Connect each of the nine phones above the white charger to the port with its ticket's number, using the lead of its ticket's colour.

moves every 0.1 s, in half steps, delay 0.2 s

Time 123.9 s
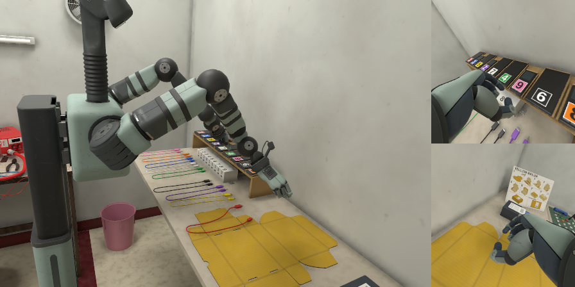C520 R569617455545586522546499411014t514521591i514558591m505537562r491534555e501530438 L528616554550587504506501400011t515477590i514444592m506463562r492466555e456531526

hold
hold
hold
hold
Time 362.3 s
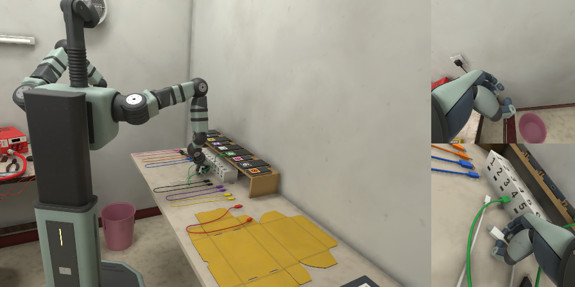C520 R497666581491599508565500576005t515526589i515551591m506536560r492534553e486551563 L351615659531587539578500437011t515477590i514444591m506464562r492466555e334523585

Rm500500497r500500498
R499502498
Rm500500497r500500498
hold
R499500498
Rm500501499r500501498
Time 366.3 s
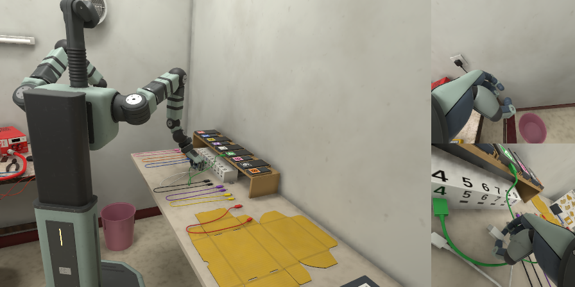C520 R492658575506599511586501449005t515526590i515550592m506538553r492536547e461544582 L351615659531587539578500437011t515477590i514444591m506464562r492466555e334523584

R500502494500536500500
R500502494500536500500
R500500494500538500500
R499500492499538498500
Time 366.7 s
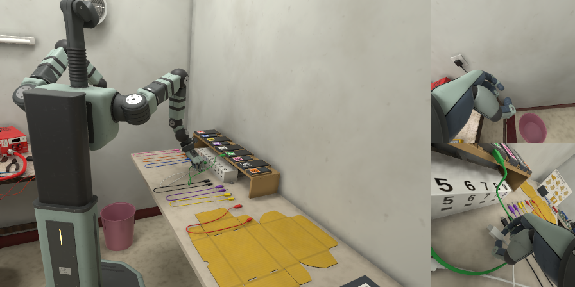C520 R493658574508599509568501427005t515526590i515550592m506538553r492536547e463545581 L351615659531587539578500437011t515477590i514444591m506464562r492466555e334523584

R501500491499534498500
R503504484500522500500
R504506480
hold
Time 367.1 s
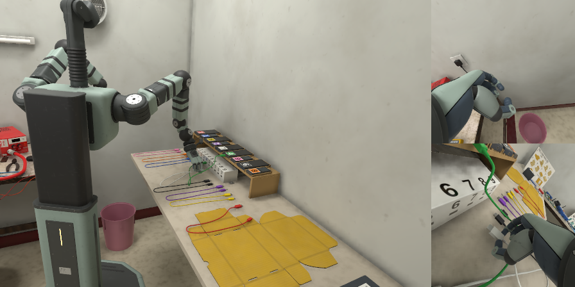C520 R493659572511599506545500411005t515526590i515550592m506538553r492536547e467546580 L351615659531587539578500437011t515477590i514444591m506464562r492466555e334523584

hold
R497498499
hold
R501498497t501509496i502492496
R512498504499496496500t501511495i502489494
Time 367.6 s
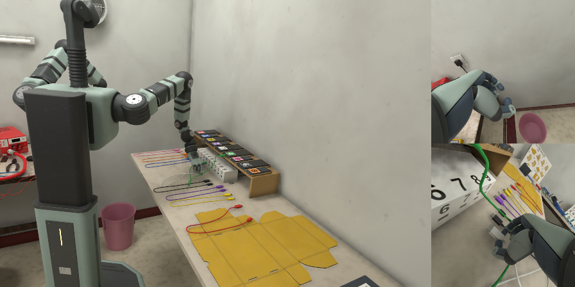C520 R494660570511599506542501409005t515526590i515550592m506538553r492536547e468547579 L351615659531587539578500437011t515477590i514444591m506464562r492466555e334523584

R525498512497490492500t501512495
R536496519497488492500
R541496522497490492500
R535498515
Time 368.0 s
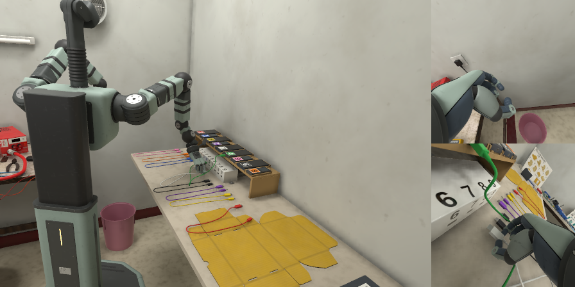C520 R498660572514599505546498411005t515526591i515550592m506538553r492536547e467548580 L351615659531587539578500437011t515477590i514444591m506464562r492466555e334523584

R522498509
R510496503
hold
hold
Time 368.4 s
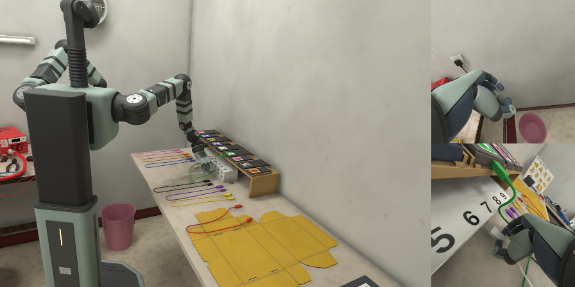C520 R505660575516599504549496413005t515526591i515550592m506538553r492536547e467550581 L351615659531587539578500437011t515477590i514444591m506464562r492466555e334523584

hold
R502500499503500501500
R507502502505502502500
R507500502503502501500
R504498501
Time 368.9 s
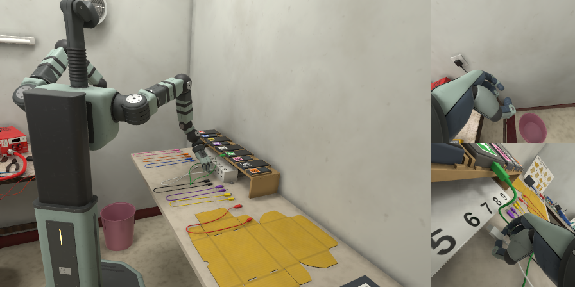C520 R505660576516599505549496413005t515526591i515550592m506538553r492536547e467550581 L351615659531587539578500437011t515477590i514444591m506464562r492466555e334523584

R503498501
R503498501
R503496501
R503496501t502514493i503486492
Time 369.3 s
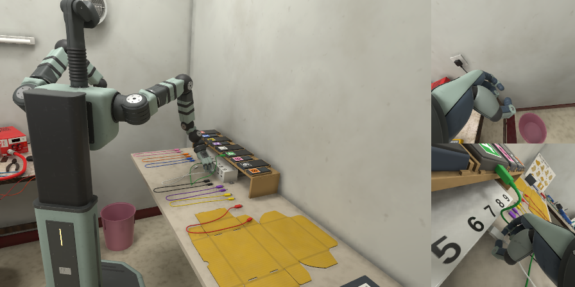C520 R507660576515599506548498413005t515526591i515550592m506538553r492536547e468550580 L351615659531587539578500437011t515477590i514444591m506464562r492466555e334523584

R503496503t502516491i503484490
R503498503t502519489i504482488
R505498502t503521488i504480486
Rt504523486i505479484
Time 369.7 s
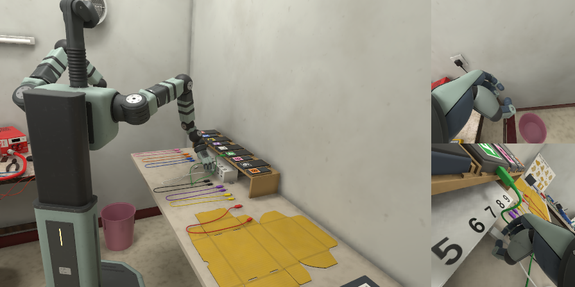C520 R507660576515599506548498412005t514526591i515550592m506538553r492536547e468550580 L351615659531587539578500437011t515477590i514444591m506464562r492466555e334523584

Rt504523485i505478483
Rt504523485
hold
R502498499
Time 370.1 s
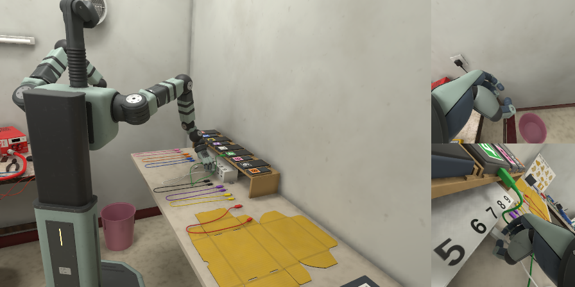C520 R507660577515599506548498413004t514527590i515550592m506538553r492536547e468551580 L351615659531587539578500437011t515477590i514444591m506464562r492466555e334523584

Rt505524484i506476481
R504498501497502499500t505525483i506475480
R506498504497506497500
R508498504507506502500i506475479
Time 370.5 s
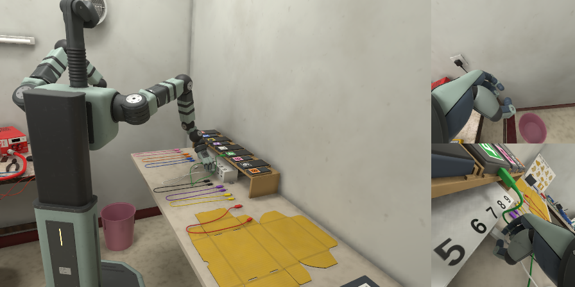C520 R507660577515599506548498413003t513528590i515550592m506538553r492536547e468551580 L351615659531587539578500437011t515477590i514444591m506464562r492466555e334523584

R508496506515506505500
R511496507502506499500
R512498509488506491500
R512498509499506498500
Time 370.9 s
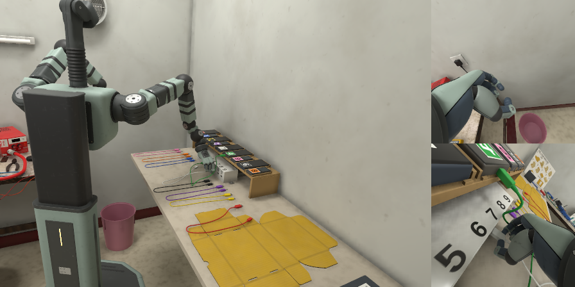C520 R508660577514599508544501410002t512529590i515550592m506538553r492536547e470550579 L351615659532587539578500437011t515477590i514444591m506464562r492466555e334523584

R510498509517506507500
R512498511506506500500
R513496512488504491500
R509498514494502494500
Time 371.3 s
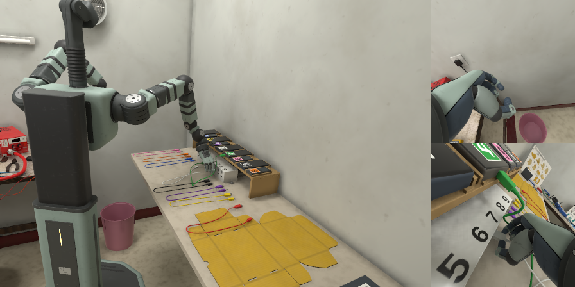C520 R509659577514599507539501408002t510530589i515550592m506538553r492536547e471551578 L351615659532587539578500437011t515477590i514444591m506464562r492466555e334523584

R506500513507498502500
R503500509508492504500
R500498506504488501500
hold
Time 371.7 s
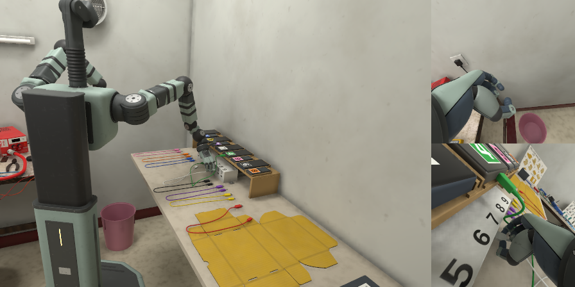C520 R509659577516599504537497407001t508530589i515550592m506538553r492536547e470552580 L351615659532587539578500437011t515477590i514444591m506464562r492466555e334523585

hold
hold
hold
R499500509502504499500t509523485i506475481
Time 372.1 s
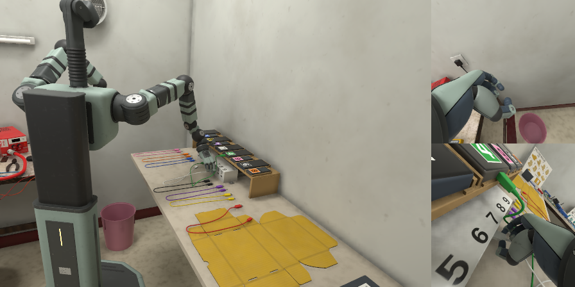C520 R509659577516599506541499409001t509530589i515550592m506538553r492536547e470551580 L351615659531587539578500437011t515477590i514444591m506464562r492466555e334523584

R496500508502510499500t508521487i505477484
R496500506500512500500t508519489i505478486
R498500505500512500500t507518490i504479487
R498498505502508499500t507517490i504480487
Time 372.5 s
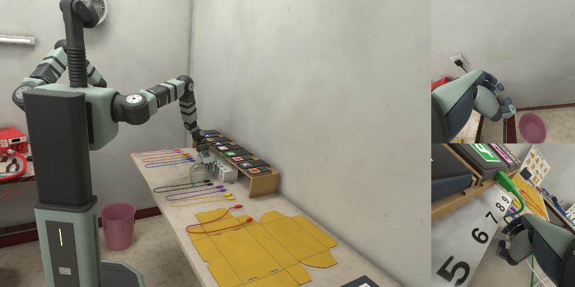C520 R509660577516599505538499407001t509530589i515550592m506538553r492536547e470552580 L351615659531587539578500437011t515477590i514444591m506464562r492466555e334523584

R499498503502506499500
Rt507517491i504481488
hold
R499498504t507516491
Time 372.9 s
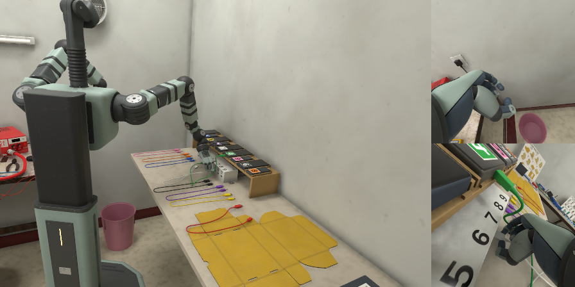C520 R508660577516599504531498405002t510529590i516550592m506538553r492536547e470552580 L351615659531587539578500437011t515477590i514444591m506464562r492466555e334523584

hold
Rt507518490
R501498502502502499500t507519489i505480486
R503498501502504499500
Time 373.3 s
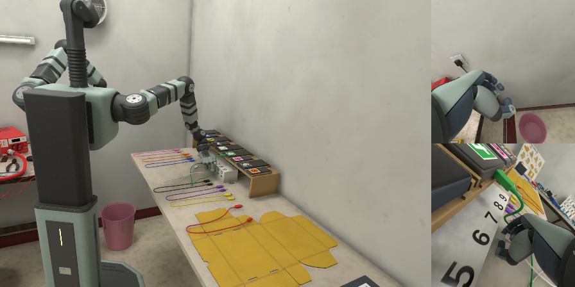C520 R508660577516599504531498405002t510528590i515550592m506538553r492536547e470553580 L351615659531587539578500437011t515477590i514444591m506464562r492466555e334523584

R503498501500506500500t507520489
R503498503500506500500
R503498503500506500500
R503498503502506499500
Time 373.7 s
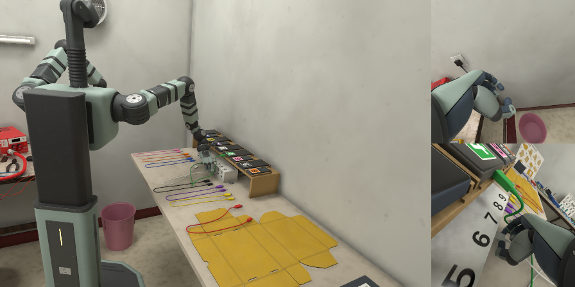C520 R508660577516599503528499404002t509529590i515549592m506538553r492536547e471553579 L351615659531587539578500437011t515477590i514444591m506464562r492466555e334523584

hold
hold
R504500501500502500500
R504500501500504500500
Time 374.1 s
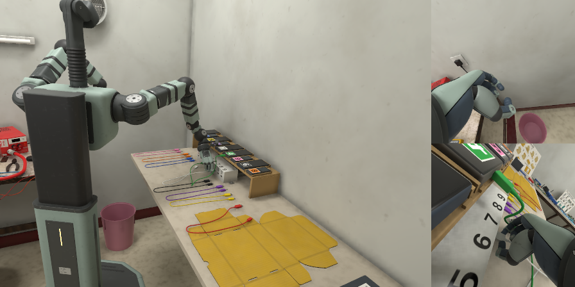C520 R508660577516599503524499403002t509529590i515549592m506538553r492536547e471553579 L351615659531587539578500437011t515477590i514444591m506464562r492466555e334523584

R504500501502506499500
R505498502502508499500
R505498502500508500500
R505500502500506500500
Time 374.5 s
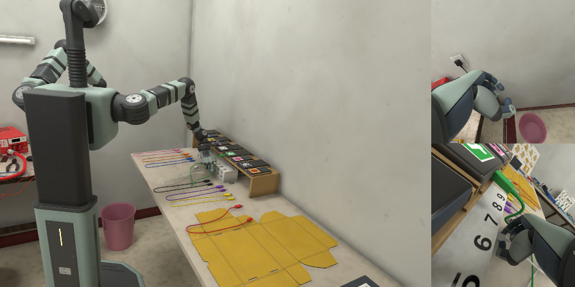C520 R509660577516599503521499402002t508529589i515549592m506538553r492536547e472554579 L351615659531587539578500437011t515477590i514444591m506464562r492466555e334523584

R505500502
hold
hold
R507498502502498499500t510521487i505478484
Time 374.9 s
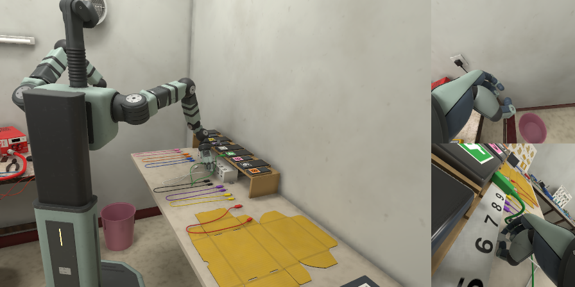C520 R509660577516599502517499401002t507529589i515549592m506538553r492536547e472554579 L351615659532587539578500437011t515477590i514444591m506464562r492466555e334523584

R508500504502496499500t510522486i505477483
R508500506500496500500
R510500505500496500500
R511500507
hold
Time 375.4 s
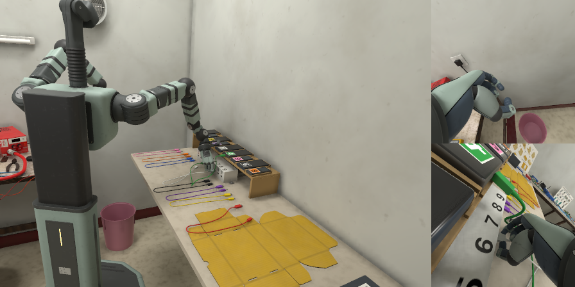C520 R509660577516599502519499402001t507529589i516549592m506538553r492536547e472554579 L351615659532587539578500437011t515477590i514444591m506464562r492466555e334523584

hold
R510498509t511522486i505477482
Rt511523485i505476481
R510500511
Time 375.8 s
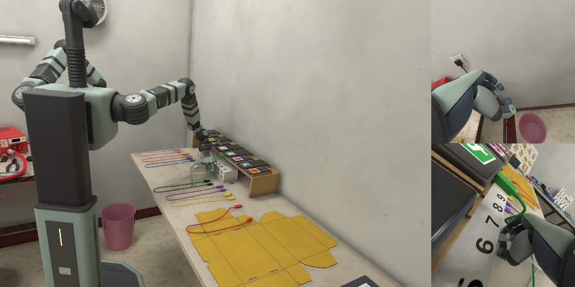C520 R509660577516599502520498402001t507530589i516549592m506538553r492536547e472555579 L351615659532587539578500437011t515477590i514444591m506464562r492466555e334523584

hold
R510500511
R511500513
hold
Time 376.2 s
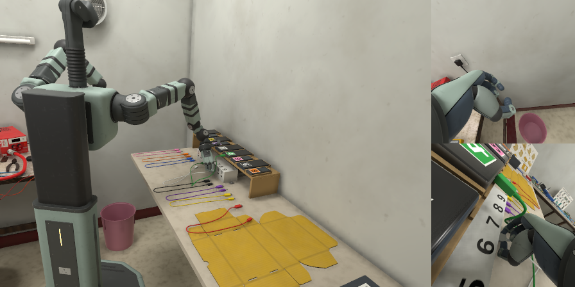C520 R509660577516599501519498402001t506530588i516549592m506538553r492536547e472555579 L351615659532586539578500437011t515477590i514444591m506464562r492466555e334523584

hold
R508500512503504497500
R508500512504510494500
R510500511506512492500
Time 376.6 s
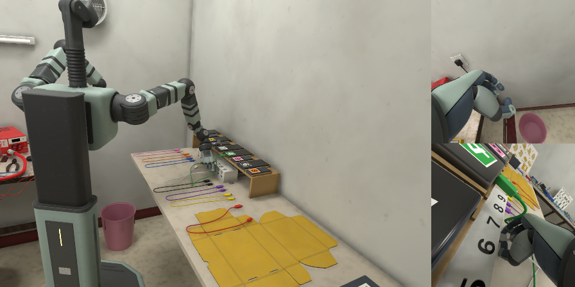C520 R510660577516599501519498402000t505531588i516549592m506538553r492536547e471555579 L351615659532586539578500437011t515477590i514444591m506464562r492466555e334523585

R510500511506512492500
R510500511504510494500
R511500513505508496500
R511500513503506497500
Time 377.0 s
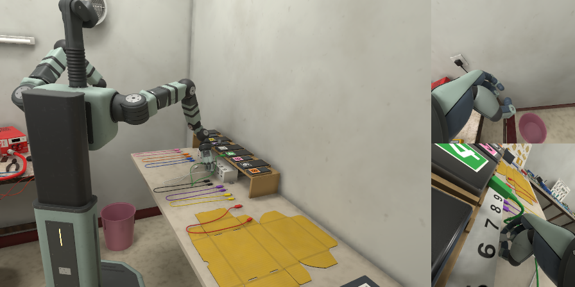C520 R510660577521598502509500400000t504532588i516549592m506538553r492536547e472555579 L351615659532586539578500437011t515477590i514444591m506464562r492466555e334523585

hold
R511502513502502499500
hold
hold
